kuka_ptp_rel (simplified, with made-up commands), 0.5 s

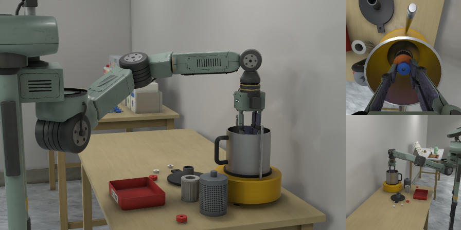R joints -50 112 92 76 68 94 -122, 803 101 195, 0 0 -100, 100 10 0, 29. Torso joints 613. Base. Camera 153 -1314 557, 27 95 -19, 96 -27 0

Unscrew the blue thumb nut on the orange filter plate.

PTP_REL {A1 0.03, A2 -0.47, A3 -0.46, A4 -0.04, A5 0.63, A6 0.44, A7 0.01}
GRIP(40.4)
